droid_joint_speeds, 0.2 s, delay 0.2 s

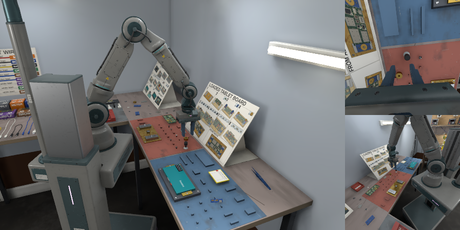R joints 57 26 -15 120 12 35 -107, 209 -401 74, 0 0 -100, -45 89 0, 36. Torso joints 490. Base. Camera -817 -456 636, 90 12 -41, 12 -99 0

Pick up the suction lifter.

[0.00, 0.00, 0.00, 0.00, 0.00, 0.00, 0.00, 0.67, 0.000, 0.000, 0.000, 0.00]
